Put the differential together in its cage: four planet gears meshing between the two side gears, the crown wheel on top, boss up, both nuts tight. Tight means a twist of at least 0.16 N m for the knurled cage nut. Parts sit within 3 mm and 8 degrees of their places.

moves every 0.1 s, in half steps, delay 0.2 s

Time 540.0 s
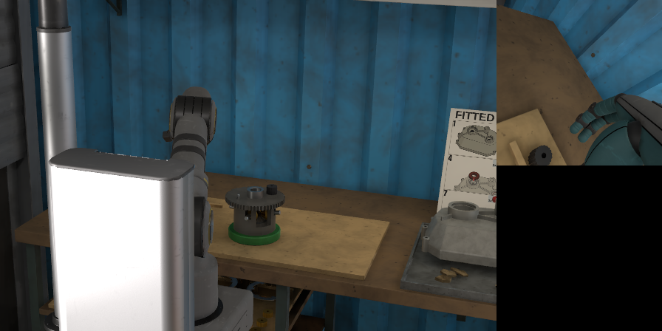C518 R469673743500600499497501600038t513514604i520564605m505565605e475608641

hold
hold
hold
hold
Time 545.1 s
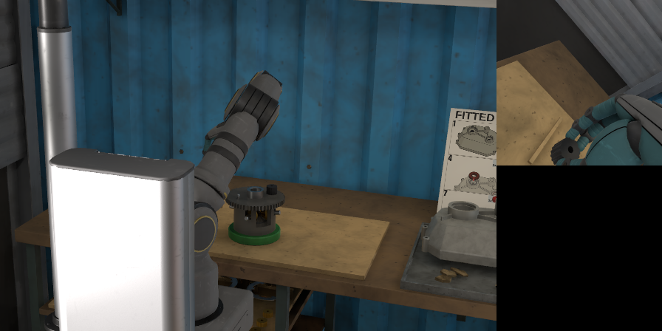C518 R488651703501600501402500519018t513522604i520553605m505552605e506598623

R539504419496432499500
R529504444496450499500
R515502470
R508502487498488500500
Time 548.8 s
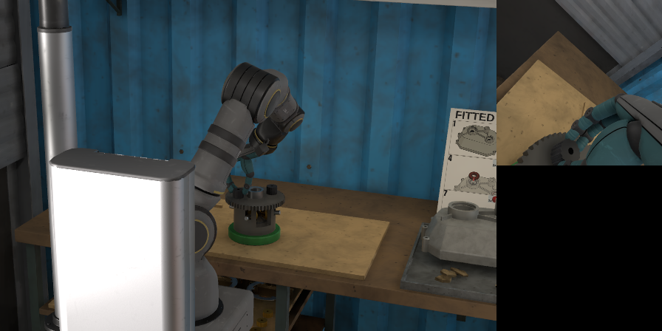C518 R497658684498600500424499565018t511521605i520552605m506552605e500582600

Rt504512497i499495498
Rt504510498m499496498
Rt503507499i499497499m500497499
Rt501503500i500499500m500499500
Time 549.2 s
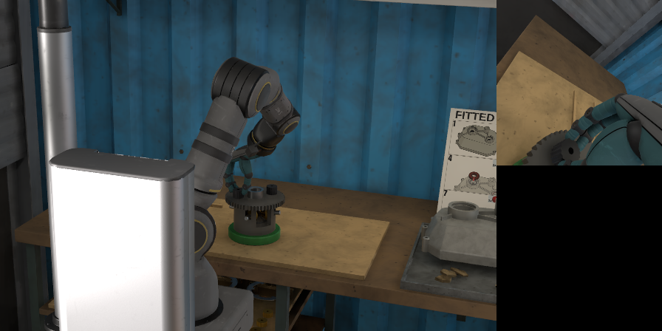C518 R497658684498600500428498569018t511521605i520552605m505552605e499581599

Rt499500500i500500501m501500500
Rt499499500i500501500m500501500
Rt500499500i500502500m500502500
Rt500498500i500503500m500503500
Rt500495500i500507500m500507500
Rt501496500
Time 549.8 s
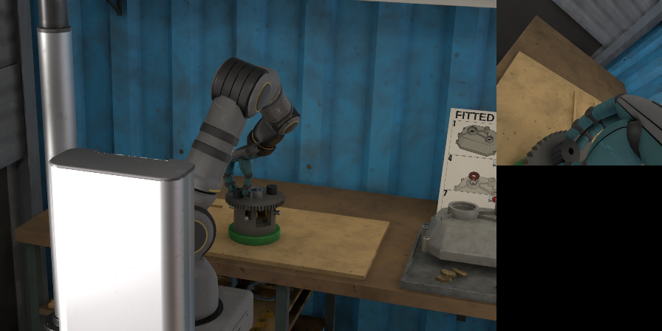C518 R497658684498600500428498569023t511519605i520555606m506554605e499581599

Rt502499500
Rt502502500
hold
hold
R502504472500500498500
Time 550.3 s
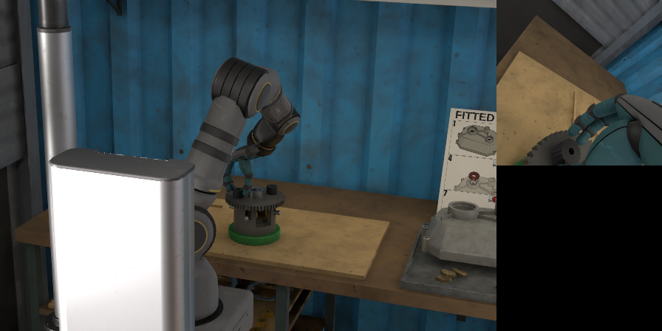C518 R497658684498600500428498569031t512517605i520561605m506560605e499581599

R506508450499500496500
R511508465
R520506501
R534504527m500493499
R539504536m499491499
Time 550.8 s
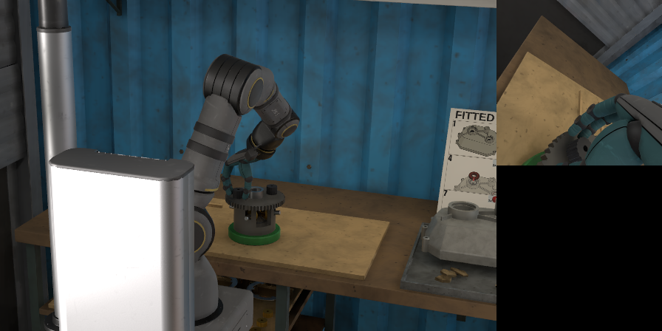C518 R497659679500600500428500569034t512518605i520561605m506567606e496579596

R509504546m498490498
R472502550i498494499m499492498
R455500530i498492499m500499500
R462500498i499498500m500502501
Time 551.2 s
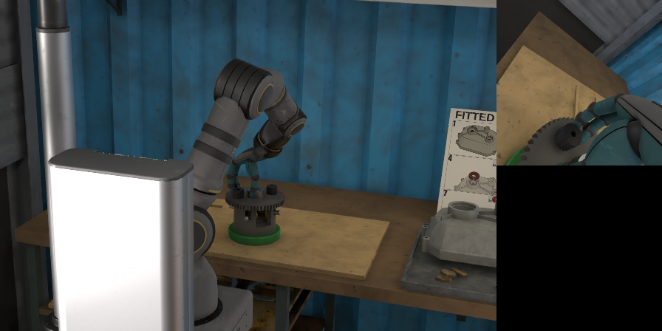C518 R501659685500600499427500569031t512518605i521564606m505559605e501583601

R471498475
R471500467t504504499i500501500m500502500
R493500452t507506500
R525500443t509510499
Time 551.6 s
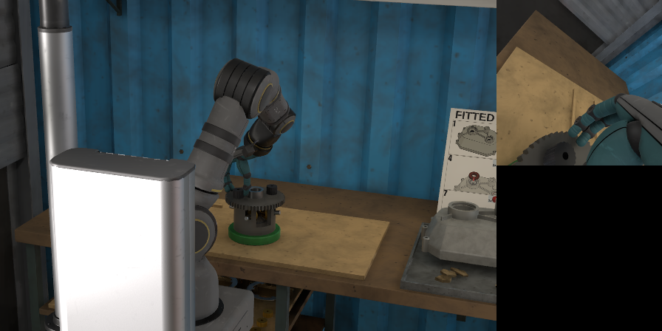C518 R495659686500600500428500569036t506512605i520560605m505560605e498581600

R541500468t505507499
R540500504t500501500
R540502528
R541502539500502500500m499493498
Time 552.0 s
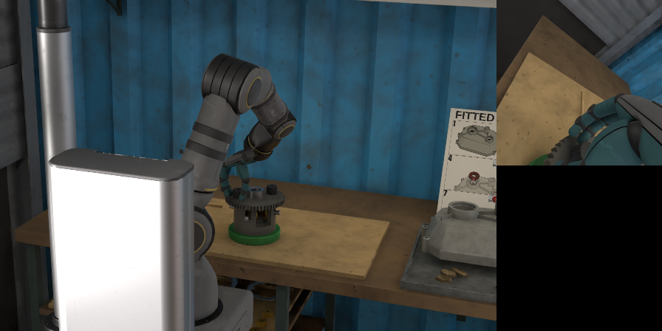C518 R497659679500600500427500569031t515520604i520560605m506566606e496579597

R509500546t499499500i500499500m499491498
R472500550i499493500m500492499
R455500530i499493499m500499500
R462500498i500498500
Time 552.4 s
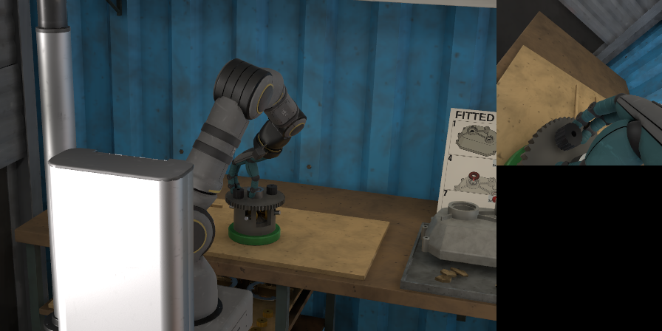C518 R501659685500600500428500569031t513518604i520563606m505560605e501582601

R469500477m500502501
R470500469t504504500i500501500
R493500452t507507500m500501500
R525500443t508510500
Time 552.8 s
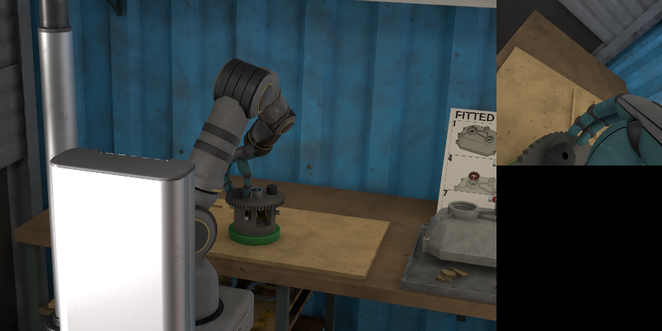C518 R495659686500600500428500569036t507511604i520560605m505560605e498581600

R542500466
R540500502t500501500
R540502528
R541502539m499493499
